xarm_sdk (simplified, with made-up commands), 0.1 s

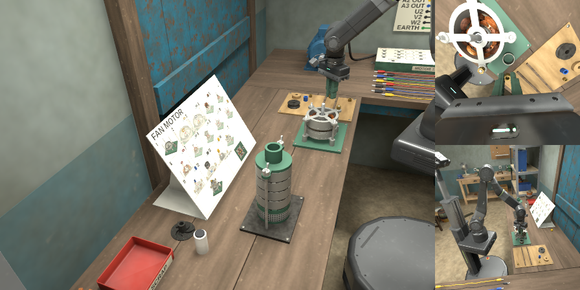R 433 80 138, 0 0 -100, 95 -31 0, 13. Base. Camera -145 1156 726, 63 -54 -56, -69 -72 -9
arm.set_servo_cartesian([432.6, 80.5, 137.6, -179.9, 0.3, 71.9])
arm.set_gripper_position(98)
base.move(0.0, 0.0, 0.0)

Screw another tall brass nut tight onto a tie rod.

arm.set_servo_cartesian([432.9, 114.8, 153.1, -180.2, -0.3, 97.4])
arm.set_gripper_position(0)
base.move(-0.1, 0.1, 0.0)
